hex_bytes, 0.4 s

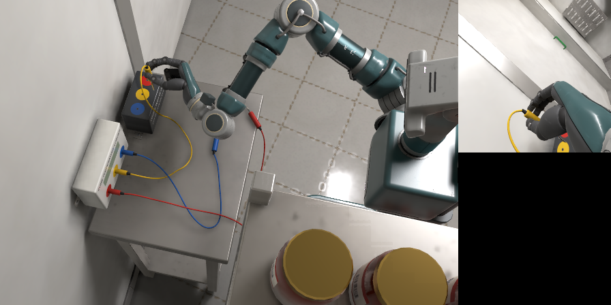R -164 987 668, -98 1 19, 19 -12 97, 9, tips 14 33 124, 23 58 125, 6 57 125, -10 43 56, -22 41 51. Base. Camera 1211, 3 91 41, 100 -3 0

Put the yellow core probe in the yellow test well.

78D7FB8E37CE83B833FFF800800800800800800800800800800800800800800800800800800
